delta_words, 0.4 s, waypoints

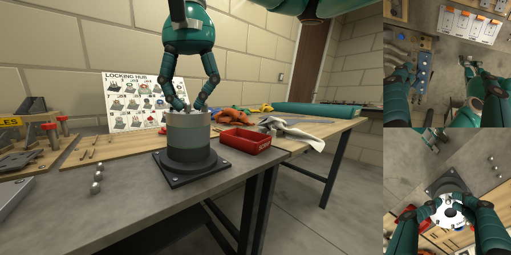R -6 17 252, 0 100 1, -99 0 10, 18, tips 0 -18 145, 12 17 147, -12 17 147. L -460 -244 -172, 0 100 0, 77 0 64, 126, tips 0 75 145, 12 -74 147, -12 -74 147. Base. Head -40 15. Camera 1018, 0 26 97, 100 0 0

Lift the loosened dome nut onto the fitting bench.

R left 1 near 2 cw 54t500499500i500500500m500500500 L right 0 B500500500
